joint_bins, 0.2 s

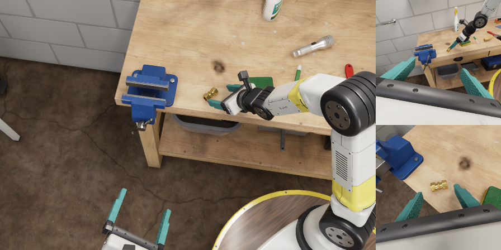R joints -16 22 -21 132 161 16 11, 624 -167 75, 66 6 -75, 9 -100 0, 76. L joints 50 -7 -6 131 59 81 25, 407 261 298, 62 -68 -40, -79 -50 -36, 110. Camera 165 307 1261, 33 -24 -91, -59 -81 0

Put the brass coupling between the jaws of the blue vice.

128 130 128 128 128 129 128 176 128 128 128 128 128 128 128 255
